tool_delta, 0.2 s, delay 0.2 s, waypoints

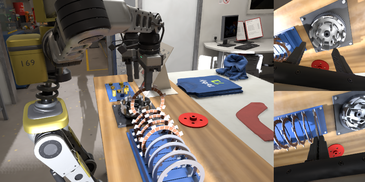R 33 259 681, -2 100 7, -24 -8 97, 2. L -19 287 864, 4 98 -17, 35 14 93, 66. Base. Camera 468, -1 37 93, 100 2 0

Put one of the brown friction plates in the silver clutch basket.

R503506460471501500498 L471453479523485500500 B500500500
